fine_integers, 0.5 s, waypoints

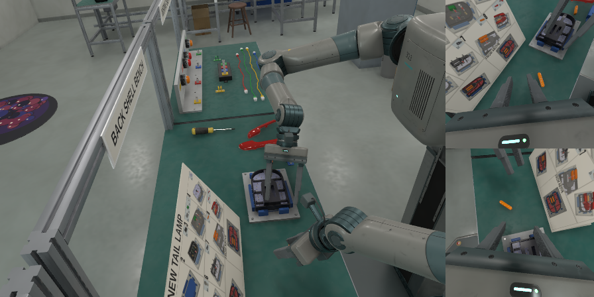R 521 93 955, 19 52 -83, 94 -35 0, 77. L 549 290 973, 36 -47 -81, -79 -61 0, 40. Base. Camera 671 804 1705, 2 -80 -60, -99 5 -10
52061,9344,95479,-22357,-15536,-6738,7748,54942,28958,97346,24727,-12088,8059,3970,0,0,0

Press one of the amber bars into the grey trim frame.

49177,21874,91873,-26251,-10465,-7827,7748,54912,28996,97348,24728,-12093,8065,3970,12,3,0
